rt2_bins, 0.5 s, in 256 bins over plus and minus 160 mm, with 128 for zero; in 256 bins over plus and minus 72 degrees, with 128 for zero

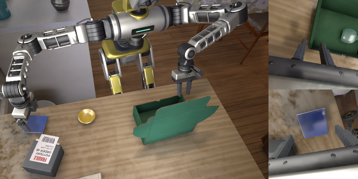R 296 -590 75, 0 0 -100, -92 39 0, 110. L 425 92 123, 38 -2 -93, -6 -100 0, 34. Base. Camera 882 -389 952, -53 26 -81, 36 93 6

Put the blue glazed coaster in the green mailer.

0 127 127 87 128 128 128 1 128 128 128 128 128 128 176 128 128 128
